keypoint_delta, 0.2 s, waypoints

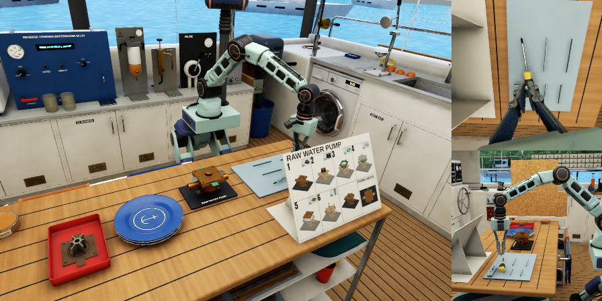R 338 637 1075, 1 100 0, -71 1 70, 8. Base. Camera 745, 2 50 87, 100 -5 0

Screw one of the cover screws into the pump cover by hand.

R440493487495500507502500492 B500500500
